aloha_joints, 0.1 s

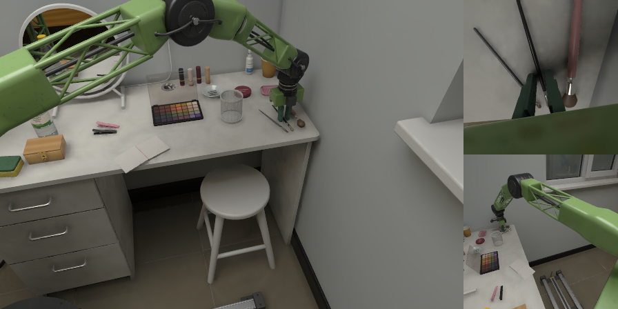R joints 4 75 53 0 52 -73, 1127 -81 -3, 0 -1 -100, 93 -36 0, 18. Torso joints 721. Base. Camera 308 -703 772, 49 54 -68, 74 -67 0
[0.074, 1.310, 0.923, -0.007, 0.908, -1.268, 0.17, 0.721, 0.000, 0.000, 0.000]

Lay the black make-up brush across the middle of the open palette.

[0.074, 1.311, 0.923, -0.007, 0.907, -1.267, 0.09, 0.721, 0.000, 0.000, 0.000]
